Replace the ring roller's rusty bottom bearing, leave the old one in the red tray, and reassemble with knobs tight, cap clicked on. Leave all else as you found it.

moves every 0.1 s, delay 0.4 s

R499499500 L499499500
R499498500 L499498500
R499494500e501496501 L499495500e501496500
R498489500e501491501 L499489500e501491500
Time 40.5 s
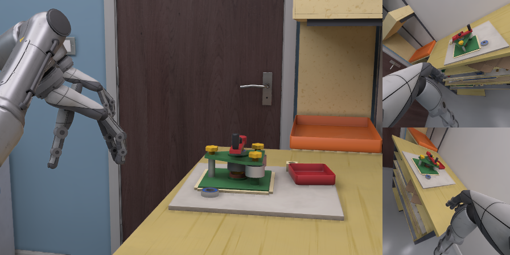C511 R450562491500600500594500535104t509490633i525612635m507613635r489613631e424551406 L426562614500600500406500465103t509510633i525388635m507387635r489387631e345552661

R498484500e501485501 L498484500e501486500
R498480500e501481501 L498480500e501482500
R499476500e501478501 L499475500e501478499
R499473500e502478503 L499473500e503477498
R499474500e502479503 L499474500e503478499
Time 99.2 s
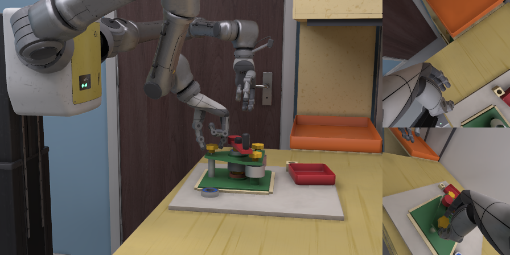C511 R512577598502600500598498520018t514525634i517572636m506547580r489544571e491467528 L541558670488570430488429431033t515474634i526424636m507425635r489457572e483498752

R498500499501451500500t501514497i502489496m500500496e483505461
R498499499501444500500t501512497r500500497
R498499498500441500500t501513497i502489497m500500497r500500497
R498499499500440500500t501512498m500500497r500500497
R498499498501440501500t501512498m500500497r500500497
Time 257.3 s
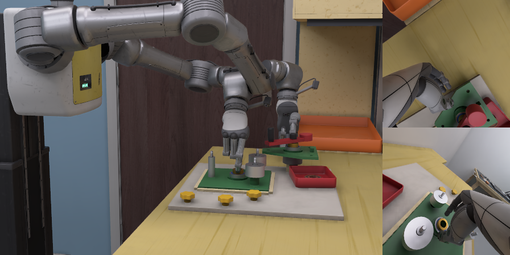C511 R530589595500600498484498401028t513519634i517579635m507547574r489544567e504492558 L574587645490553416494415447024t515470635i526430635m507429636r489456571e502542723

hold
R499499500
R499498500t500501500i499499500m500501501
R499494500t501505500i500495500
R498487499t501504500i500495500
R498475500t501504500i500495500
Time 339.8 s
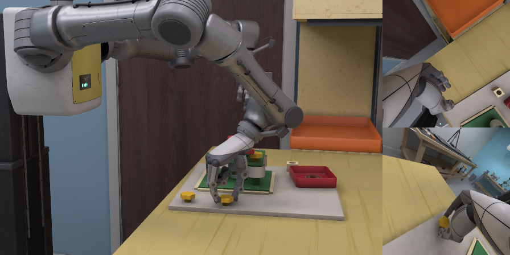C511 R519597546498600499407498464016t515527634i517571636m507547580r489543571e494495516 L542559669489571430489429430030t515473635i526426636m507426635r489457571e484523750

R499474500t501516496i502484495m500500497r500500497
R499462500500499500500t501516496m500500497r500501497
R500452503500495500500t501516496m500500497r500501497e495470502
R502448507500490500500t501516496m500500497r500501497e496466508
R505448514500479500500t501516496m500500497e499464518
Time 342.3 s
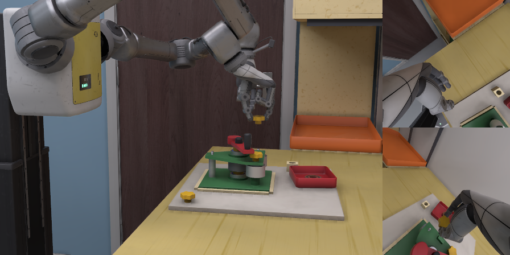C511 R544560605502600500599498516015t515528634i517570635m507549568r488547560e491463534 L542559669489571430489429430030t515473635i526426636m507426635r489457571e485523750

R498513499t500516496
R498506499t500516496
Rt500517496
R499499499t500517495
Rt500517495
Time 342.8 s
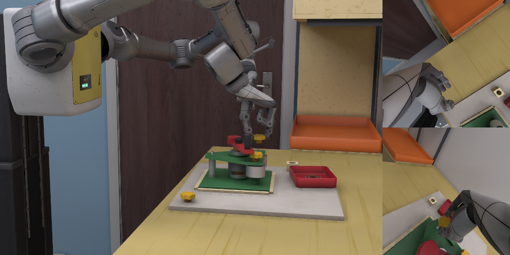C511 R544574606502600500598498519015t515528634i517570635m507549568r488547560e495471535 L542559669489571430489429430030t515473635i526426636m507426635r489457571e485523750

R499499499t500517495
R498500499t500516496
R497502499t500516496
R498503499t500517496
R498503499t500517496
R499502499t500517495
R499502500500502500500t500517495
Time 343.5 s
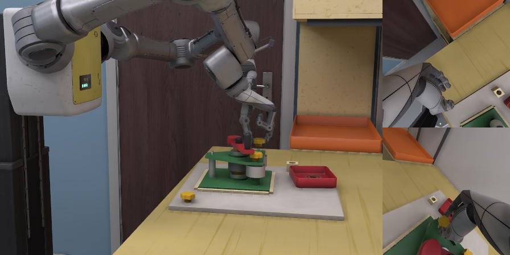C511 R544575606502600501598498518015t515528634i517570635m507549568r488547560e496472535 L542559669489571430489429430030t515473635i526426636m507426635r489457571e485523750

R499501500500514500500t500517495
R499500500500528500500t500517496
R498500499500535500500t500517496e509505530
R497500500500537500500t500517496
R498499500499537499500t500516495
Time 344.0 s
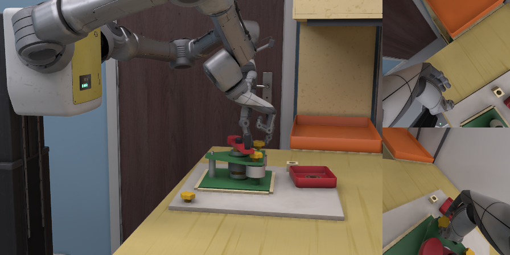C511 R544577606502600501599498515015t515528634i517570635m507549568r488547560e497474537 L542559669489571430489429430030t515473635i526426636m507426635r489457571e485523750

R498498500499534500500t500516495
R498498500499522500500t500516495
Rt500516496
R498498500t500516496
Rt500516496
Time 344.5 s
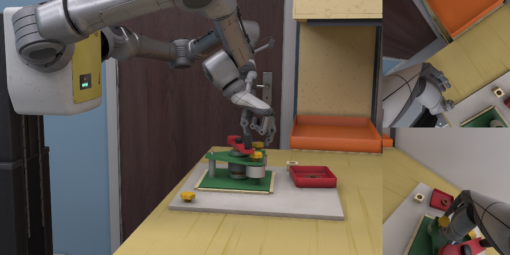C511 R544578606502600499589498455015t515529634i517571635m507549568r488547560e500477551 L542559669489571430489429430030t515473635i526426636m507426635r489457571e485523750

Rt500516496
Rt500516496e498491510
Rt500516496e495481520
Rt500516496e493477525
R499498500501503500500t500516496e494482526
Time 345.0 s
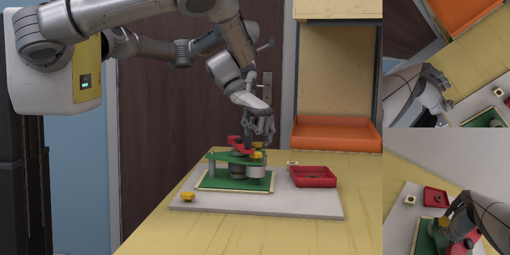C511 R544578606502600499583498444015t515529634i517571635m507549568r488547560e501478553 L542559669489571430489429430030t515473635i526426636m507426635r489457571e485523750

R499498499501519500500t500515496e498496526
R500498498500536500500t499515496
R500498498500549500500t500515496i502483495
R500498498500555500500t500516495
R499498497500558500500t500516495
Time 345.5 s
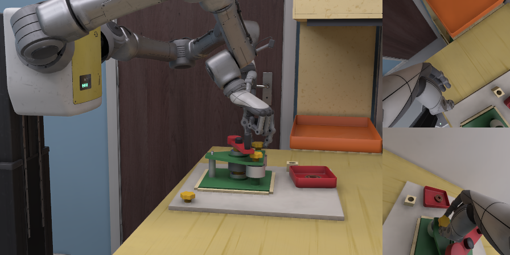C511 R544578606502600499580498441015t515529634i517571635m507549568r488547560e498468565 L542559669489571430489429430030t515473635i526426636m507426635r489457571e485523750

R498498497500559500500t500517495
R498499498500558500500t500517495
R498499498500558500500t500517496i502485496
R498498498500559500500t500517496e504539501
R498498498501558500500t500517495
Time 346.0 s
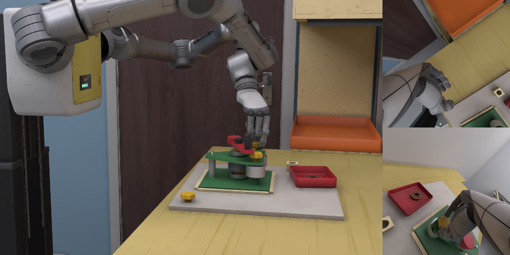C511 R544578605500600498502498400015t515528634i517570635m507549568r488547560e501484574 L542559669489571430489429430030t515473635i526426636m507426635r489457571e485523750

R498499499501558500500t500517495i502484495
R498499498501558501500t499516496
R498499498501558501500t499516496
R498499498501558500500t499516496e501505453
R498499498501559500500t499516496
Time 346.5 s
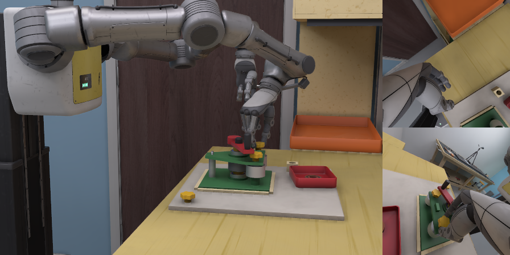C511 R544578606499600499415499448015t515529634i517571635m507549568r488547560e504501571 L542559669489571430489429430030t515473635i526426636m507426635r489457571e485523750

R498499499501559500500t499516496e494498435
R498499499501558500500t499516495
R498498499502558500500t499517495
R499498499502558499500t499517495
R499498499502558499500t499517495
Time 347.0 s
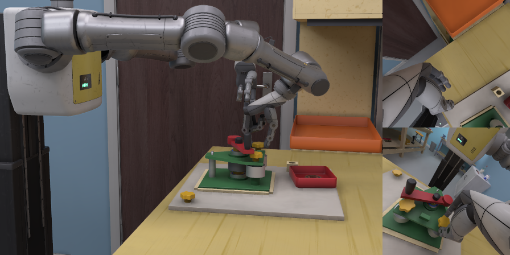C511 R544578606499600500412499548015t515528634i516570635m507549568r488547560e503503545 L542559669489570430489429430030t515473635i526426636m507426635r489457571e485523750

R499498499501559499500t499517495
R499499499501558499500t499517495
R498499501501558499500t499517495
R497498502501557499500t499517495
R498498502501557499500t499518496e498429579
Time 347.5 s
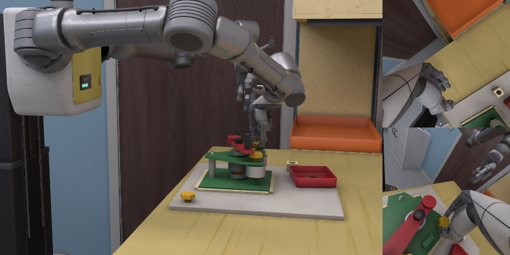C511 R544578606499600501486499599015t515528634i516570635m507549568r488547560e497496523 L542559669489570430489429430030t515473635i526426636m507426635r489457571e484523750

R499497500500557499500t499518496e496449579
R499498497498553499500t502519496e497472565
R498499497497544499500t502519495e500490547
R497499497497526499500t502519495
R497499497498510499500t501518495
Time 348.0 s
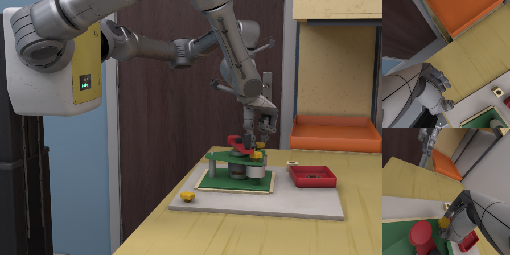C511 R545578607500600503584498554016t515526634i516568635m507549568r488547560e493459546 L542559669489571430489429430030t515473635i526426636m507426635r489457571e485523750

Rt501517496i502484495
Rt501517496
Rt501513497i502488496
R498499499500499500500t500504499i501496499e502504496
R498498499500498500500t500499500i501500500e502505492
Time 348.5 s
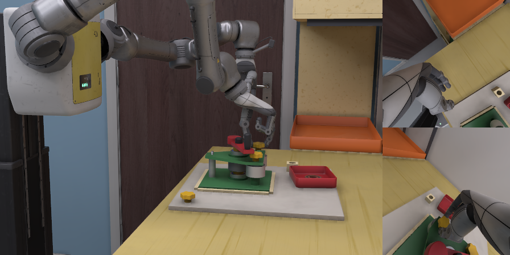C511 R545578606502600501600498504015t515527634i517569635m507549568r488547560e492456558 L542559669489571430489429430030t515473635i526426636m507426635r489457571e485523750

R498498499500497500500i500501500e502505492
R498499499500497500500t500499500e502503495
R498498499500496500500t500499500
R497498499500493500500t500497500i500502500
R497498500500478500500t499494500i500508500m500499504r500499503
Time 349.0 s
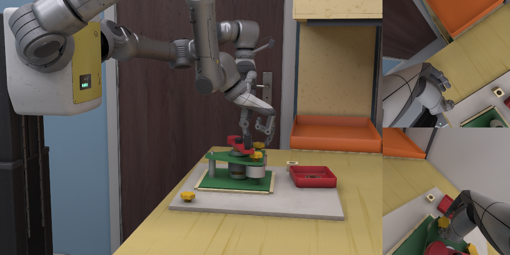C511 R545578606502600500600498506018t515526634i517571635m507549568r488547560e492457556 L542559669489571430489429430030t515473635i526426636m507426635r489457571e485523750

R497497500500462500500t499493500i500511500m500499506r501497507
R498498498501450500500t500496500m500500506r501497507
R498499497501444500500i500503500m499500507r500498507
R499500496501441500500m499500506
R499499497501440500500m500499505r500500503
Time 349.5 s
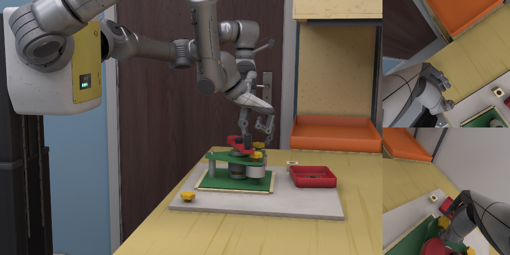C511 R544577606502600500596498529025t514522634i517577635m507548570r489546562e493460544 L542559670489570430489429430030t515473635i526426636m507426635r489457571e485523750

R499499497500440501500e510551487
R500499498500440501500
R500500498500440501500
R499499499501441501500e521531545
R499499499500440501500
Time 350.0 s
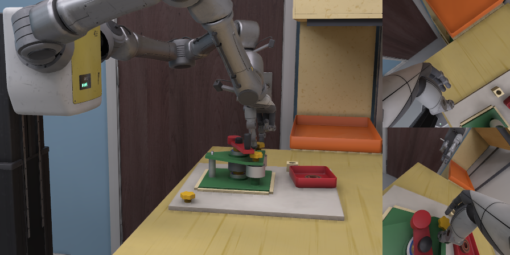C511 R544577606502600501526498596030t513519634i517583635m507547579r489543571e495481524 L542559669489571430489429430030t515473635i526426636m507426635r489457571e484523750

R499498500500440501500
R498499500499440501500
R498499500499440500500
R498499501499440500500
R498498501498441500500
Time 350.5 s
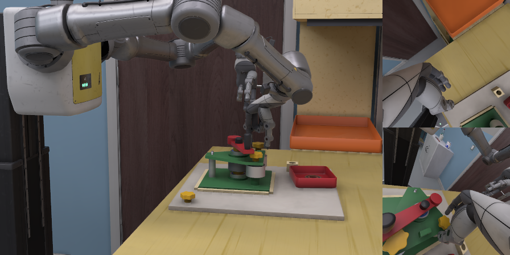C511 R544577605500600502428498569029t513519634i517582635m507547580r489543571e503496545 L542559669489571430489429430030t515473635i526426636m507426635r489457571e484523750

R498498501498441500500e495492550
R498498500498440500500
R498498500498440499500
R498498500499440499500
R498498499499440500500e495471502
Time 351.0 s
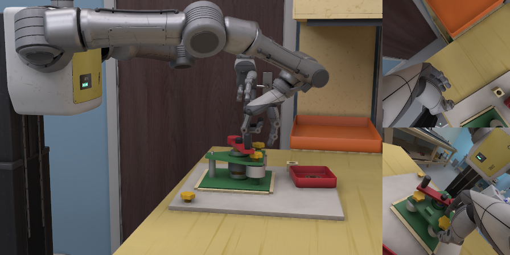C511 R544577605498600501402499481029t513519634i517582635m507547580r489543571e504500568 L542559669489571430489429430030t515473635i526426636m507426635r489457571e485523750

R498498500499440500500
R499498500500441499500
R498498500500440500500e493468486
R497498501499441500500e496477474
R498498500500441499500
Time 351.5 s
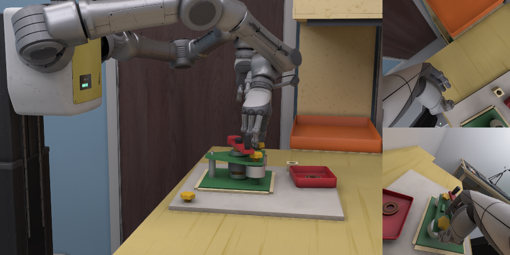C511 R544577605499600498480498402029t513519634i517582635m507547580r489543571e500481577 L542559669489571430489429430030t515473635i526426636m507426635r489457571e485523750

R498499500501441499500
R498499499500442500500
R497499500500447500500
R497499499501456500500
R498499499501474500500e497497481
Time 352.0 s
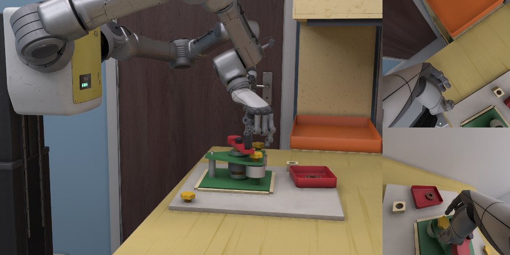C511 R544577606502600499577498436029t513519634i517582635m507547580r489543571e497466563 L542559669489570430489429430030t515473635i526426636m507426635r489457571e485523750

R499499498
hold
R499500500501500500500
hold
hold
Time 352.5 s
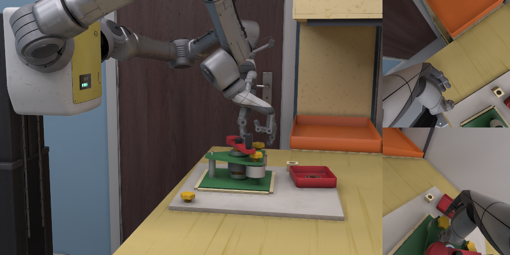C511 R544577606502600500600498505029t513520634i517582635m507547580r489543571e495462551 L542559669489571430489429430030t515473635i526426636m507426635r489457571e485523750

R498499498
hold
R499499499t501503500i500497500
R500501499t501505500i500495500
hold
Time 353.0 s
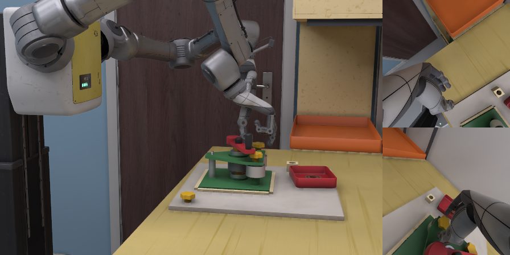C511 R544577606502600501600498505029t513519634i517582635m507547580r489543571e495462550 L542559669489571430489429430030t515473635i526426636m507426635r489457571e485523750

Rt501504500i500495500
R499499499500501499500t501503500i500495500
Rt501503500i500495500
Rt501504500i500495500
Ri500495500
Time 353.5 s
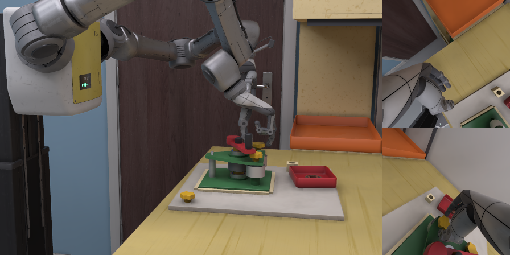C511 R544577606502600501600498505022t514524634i517578635m507547580r489543571e495463550 L542559669489571430489429430030t515473635i526426636m507426635r489457571e485523750

Rt500499500i500498500
Rt500503499i500496499
R498499499500510500500t501508498i501492497m500500497r500500498
R498500499500527500500t501512498i501489497r500500497
R499500499500543500500t501511498m500500496r500500497e507512532
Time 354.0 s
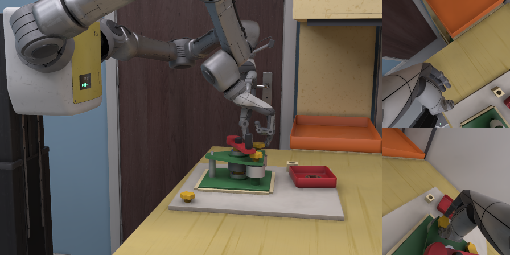C511 R544577606503600500600497504016t515527634i517572636m507547580r489543571e495463551 L542559669489571430489429430030t515473635i526426636m507426635r489457571e485523750

R499499499500553500500t500510498m500500497r500500497
R499499499500558500500t500511497m500500497r500500497
R499499498500559501500t500511497m500500497r500500497
R498500498500559501500t500511497m500500497r500501497
R498499498499559500500t500511497m500500497r500501497
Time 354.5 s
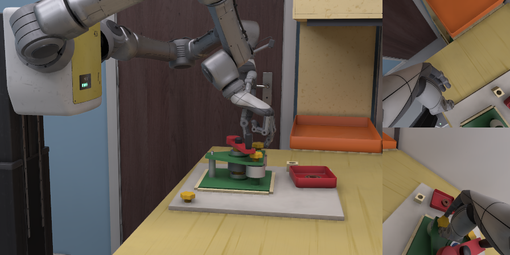C511 R544577605502600500587498452015t515528634i517571635m507547576r489544567e497466561 L542559669489571430489429430030t515473635i526426636m507426635r489457571e485523750

R498499499499558500500t500512498m500500497r500501497e507538520
R498500499500558500500t501512498m500500497
R498500498501559500500t501512498m500501497r500501498
R498500498501558500500t500511497
R498500498500558500500t500512497m500501499r500502499
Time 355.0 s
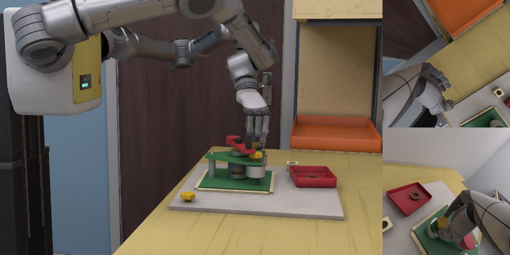C511 R544578605500600498501498400015t515527634i517570635m507547571r489545562e501482573 L542559669489571430489429430030t515473635i526426636m507426635r489457571e485523749

R498500498500558500500t500512497
R497500498501558500500t500512497
R497500498501558500500t500512497
R498500498501559500500t500511498e501509458
R498500498501559500500t500512498
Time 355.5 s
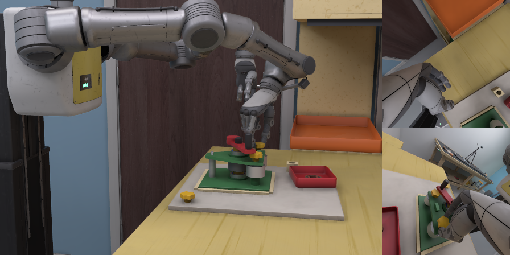C511 R544578606499600498414498450016t515528634i517570635m507548568r489547560e504501572 L542559669489571430489429430030t515473635i526426636m507426635r489457571e485523750

R498500498501559500500t500512497
R498500498501559500500t500513497
R498499498501559499500t500513497
R497499498502559499500t500512497
R497499498502559499500t500512497
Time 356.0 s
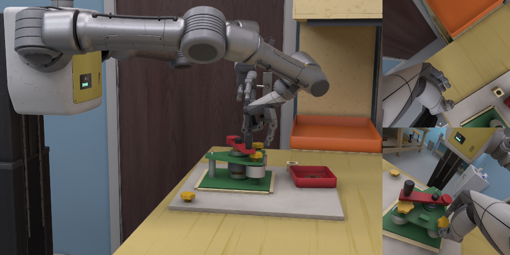C511 R544578606498600500413499550016t515527634i516570635m507548568r489547560e504504547 L542559669489570430489429430030t515473635i526426636m507426635r489457571e485523750

R497499499501558499500t500512497
R497500500501558499500t500511497
R497500501501559499500t500510497
R496499502501559499500t500511497
R497498502501558499500t500511498e498425576
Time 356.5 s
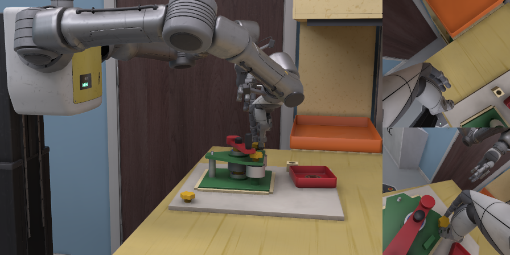C511 R544578606499600501501499600015t515528634i516571635m507548568r489547560e496494521 L542559669489571430489429430030t515473635i526426636m507426635r489457571e484523750

R498498501500558498500t500512498e497444580
R500499497498559498500t500514497e498468570
R499499496497556498500t500514497e501488552
R498500496497550499500t500514497e504504533
R496500496497536499500t500513497e505509518
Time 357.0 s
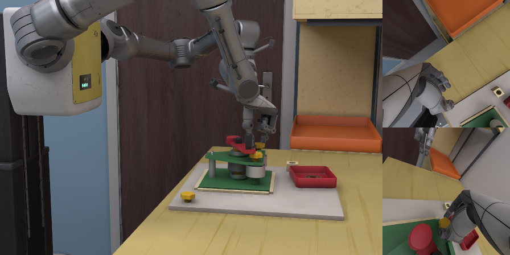C511 R544578607500600504587498549016t515526634i516569635m507548568r489547560e493461544 L542559669489571430489429430030t515473635i526426636m507426635r489457571e485523750

R496500497498518499500t500513497e504507509
Rt499511497
Rt499511497
R497499498499499500500t499511497
Rt499510498
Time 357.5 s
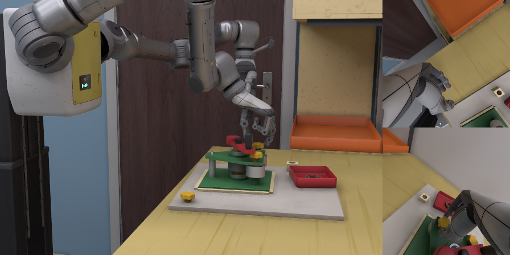C511 R544578606502600501598498478015t515528634i517571635m507548568r489547560e494460558 L542559669489571430489429430030t515473635i526426636m507426635r489457571e485524749

Rt499510498
Rt500505499i501494499
R498499498500498500500t500501500i500500501e503506493
Rt500499500i500501500e504509489
R498500497499497500500e504509488
R498499498499496500500t500499499i500500499e503509489
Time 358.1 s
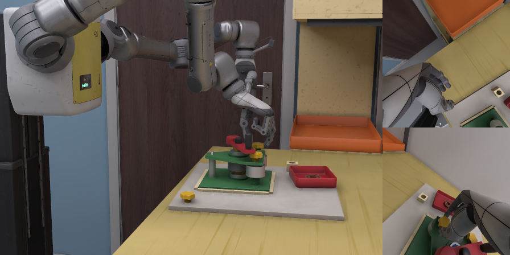C511 R544578606502600500597498478015t515529634i517571635m507548568r489547560e494459559 L542559669489571430489429430030t515473635i526426636m507426635r489457571e485523750

R498498499500496500500t500499500i500501500e502508487
R498497500500486500500t499495500i500505500m500500501e502511474
R497496500500470500500t499492500i500510499m500499506r500498505
R497497499501455500500t499494500i500508500e496521442
R498499498501446500500i500504500m499500507r500499506
